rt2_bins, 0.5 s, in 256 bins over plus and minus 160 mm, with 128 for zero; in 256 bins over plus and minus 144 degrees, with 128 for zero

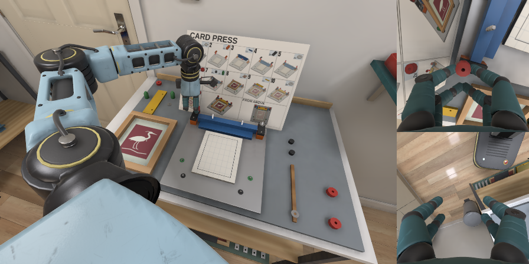R 336 -324 153, 0 0 -100, -13 99 0, 70, tips 19 -43 131, 19 43 131, -19 43 131, -19 -43 131. L 434 447 74, 0 0 -100, -70 -72 0, 18, tips 19 17 130, 19 -17 130, -19 -5 127, -19 4 127. Base. Head 47 50. Camera 105 57 535, 44 47 -77, 73 -68 0

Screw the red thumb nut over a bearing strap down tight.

0 128 128 128 128 128 128 95 128 128 128 128 128 128 128 128 128 128 128 128 135 131 127 128 128 100 248 128 128 128 128 128 128 128 128 128 128 128 128 128 128 128 128 128
